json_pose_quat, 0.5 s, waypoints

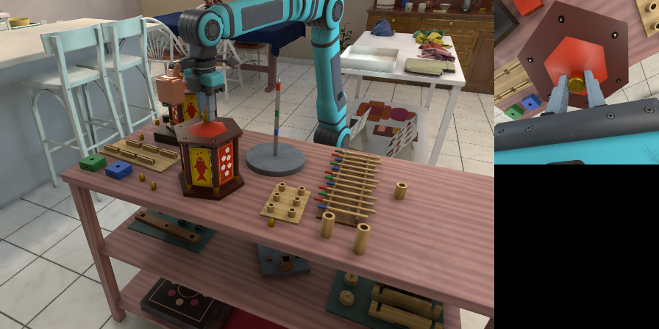R 763 -260 980, 0 0 -100, 38 93 0, 25. Camera 1522 172 1336, -79 -33 -51, -38 93 0
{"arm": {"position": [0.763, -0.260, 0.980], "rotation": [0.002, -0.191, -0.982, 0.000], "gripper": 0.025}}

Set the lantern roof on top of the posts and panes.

{"arm": {"position": [0.764, -0.261, 0.966], "gripper": 0.000}}
